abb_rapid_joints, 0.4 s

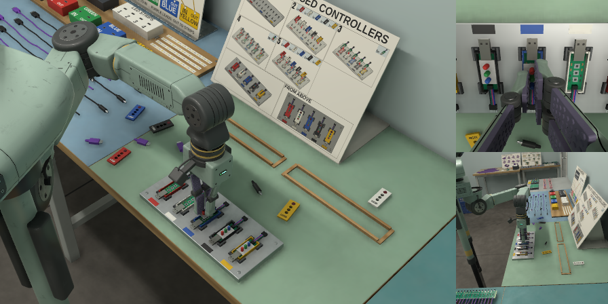R joints -20 90 80 134 81 97 89, 450 -246 51, -4 2 -100, 41 91 0, 5. Torso joints 605. Base. Camera -309 -611 1006, 66 28 -69, 39 -92 0
MoveAbsJ [-19.7,90.1,80.4,133.9,80.6,96.8,89.2], vmax, fine, tool0;
g_MoveTo 4.8;
Set_torso [604.6];
Set_base [0.0,0.0,0.0];

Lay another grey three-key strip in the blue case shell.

MoveAbsJ [-19.5,88.8,82.1,131.8,80.0,96.7,91.3], vmax, fine, tool0;
g_MoveTo 0.0;
Set_base [0.2,-0.1,0.0];
